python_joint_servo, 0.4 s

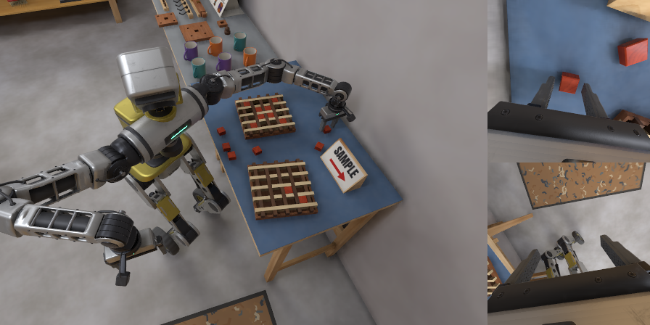R joints 2 116 14 120 -59 90 -117, 314 -345 192, 0 0 -100, -50 -86 0, 110. L joints 73 73 -70 64 -96 91 -38, 431 571 29, 0 0 -100, -47 -88 0, 50. Torso joints 343. Base. Camera 649 -352 983, -33 45 -83, 78 63 3
right.servo_j([0.040, 2.025, 0.237, 2.103, -1.038, 1.565, -2.039])
right.gripper.move(0.110)
left.servo_j([1.276, 1.280, -1.224, 1.121, -1.673, 1.593, -0.664])
left.gripper.move(0.050)
torso.move(0.343)
base.move(0.000, 0.000, 0.000)

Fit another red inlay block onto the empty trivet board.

left.gripper.move(0.010)
